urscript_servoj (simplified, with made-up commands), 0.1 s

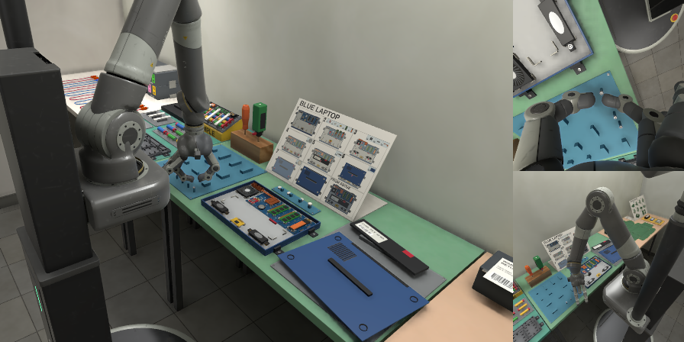R joints -17 28 13 136 -27 21 -107, 377 179 52, 0 -1 -100, -88 47 -1, 10, tips 0 -18 158, 30 124 157, 0 16 160, -30 123 159. Torso joints 784. Base. Camera -224 -868 737, 56 68 -47, 79 -61 5
servoj([-0.2998, 0.4845, 0.2338, 2.3719, -0.4726, 0.3676, -1.8742])
rq_move(239)
set_thumb([0.000, -0.018, 0.158])
set_index([0.030, 0.124, 0.157])
set_middle([0.000, 0.016, 0.160])
set_ring([-0.030, 0.123, 0.159])
set_torso([0.784])
set_base([0.000, 0.000, 0.0000])

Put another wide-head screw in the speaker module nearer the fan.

servoj([-0.3215, 0.4944, 0.2386, 2.3579, -0.4656, 0.3692, -1.8575])
set_index([0.030, 0.125, 0.157])
set_ring([-0.030, 0.125, 0.157])
